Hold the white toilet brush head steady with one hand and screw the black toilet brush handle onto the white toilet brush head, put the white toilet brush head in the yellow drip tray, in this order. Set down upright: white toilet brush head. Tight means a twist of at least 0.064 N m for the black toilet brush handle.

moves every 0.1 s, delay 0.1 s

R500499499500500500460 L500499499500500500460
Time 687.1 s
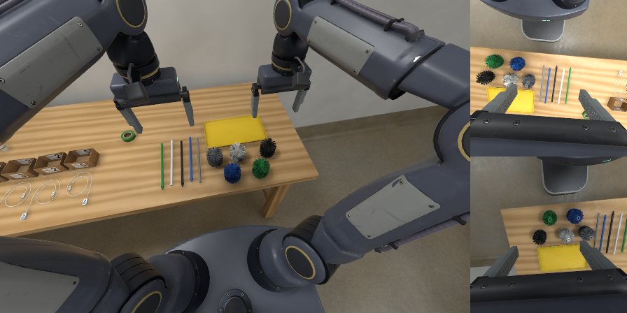C556 R526588346500600500402500480110e565533278 L457579324500600499402500479110e425531253

R500499499500487500460 L499504501500500500460
R500500499500467500460 L497510504500500500460
R500500499500453500500 L494522509
R500499499500450500460 L490534514501500500460
R500499499500449500460 L488544518501500500460
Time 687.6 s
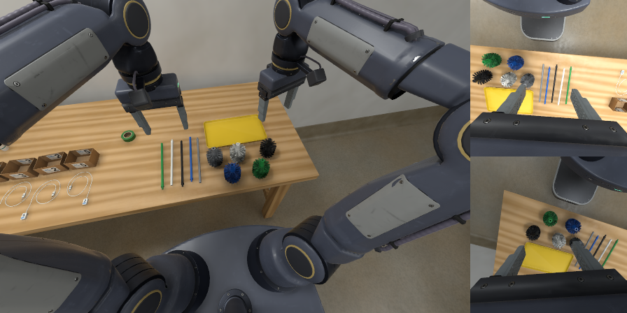C556 R526588346500600500422500437077e566533279 L455586327500600499402500479073e425531254

R500499499500449500460 L487548521500500500460
R500500498500448500500 L487549522500500500470
R500499499501448500500 L487549522
R500499498501448500500 L487549522501501500500
R500499498500448500500 L487549522
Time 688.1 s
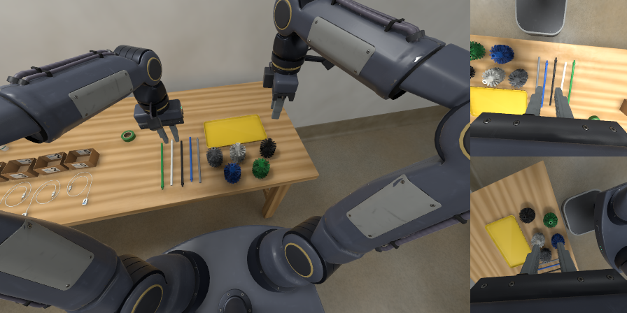C556 R526588346500600500503500400030e566533279 L448611338500600499402500480021e426533264

R500500499500449500500 L487549521
R500500499500448500500 L487549521
R500499499500449500500 L487548522
R500499498500448500500 L486549522
R500499499500449500500 L487549521
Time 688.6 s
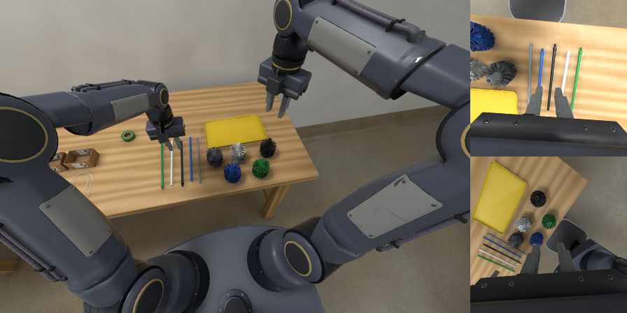C556 R526588346500600500581500441030e567533279 L442636349500600499402500480021e428539281

R500500499500448500500 L488549519
R500499499500461500500 L492547514
R500499498500481500500 L496545507
L499537502
L499525500
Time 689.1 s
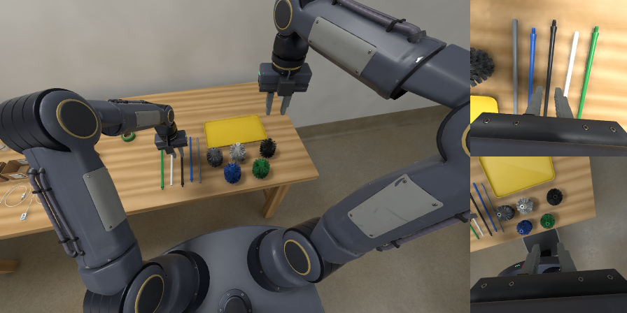C556 R526588346500600500600500501030e567533279 L437661357500600499402500480021e428550297

L500513499
L500505499
R500500499
hold
hold
hold
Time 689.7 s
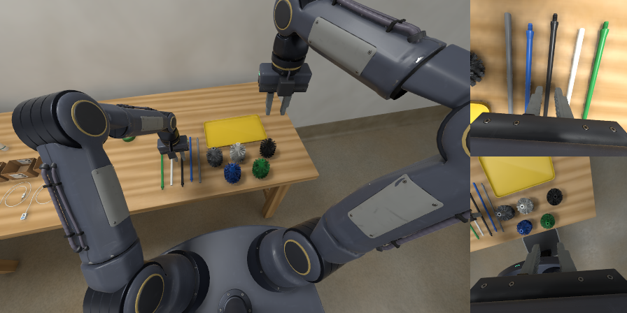C556 R526588346500600500600500501030e567533279 L437667357500600500402500480021e429554301

hold
R500498498 L500498498
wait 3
L500503500
L500506500
L500511500
